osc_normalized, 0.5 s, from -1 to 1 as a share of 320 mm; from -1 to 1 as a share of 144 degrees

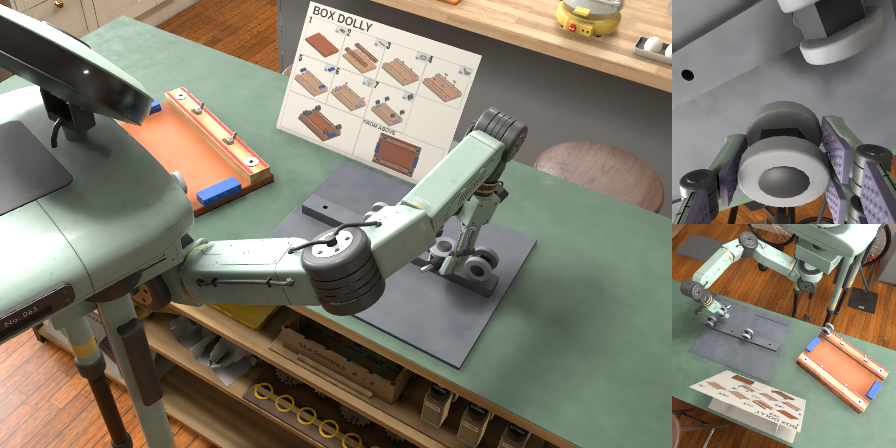R 642 -254 989, -29 6 -96, -19 -98 0, 48. Base. Camera -90 -764 1894, 49 53 -69, 75 -66 2

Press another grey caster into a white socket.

[-0.102, 0.392, 0.094, 0.010, -0.097, 0.202, 0.43, 0.000, 0.000, 0.000]
